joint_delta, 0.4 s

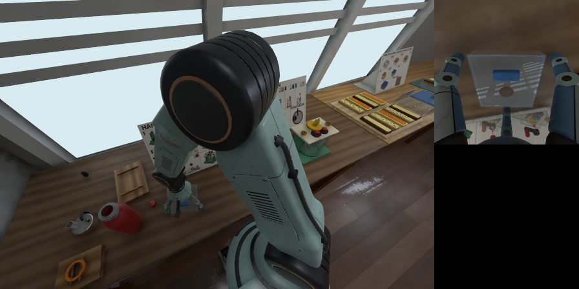R joints -35 24 129 -7 23 -1, 301 213 24, -1 -1 -100, 74 67 -1, 142, tips 0 -84 146, 73 42 146, -73 42 146. Torso joints 318. Base. Head -25 50. Camera 38 177 666, 58 -27 -76, -42 -91 0

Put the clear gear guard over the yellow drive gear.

R500499501500500500481t500515500i487493500m513493501 B500500500 E501500
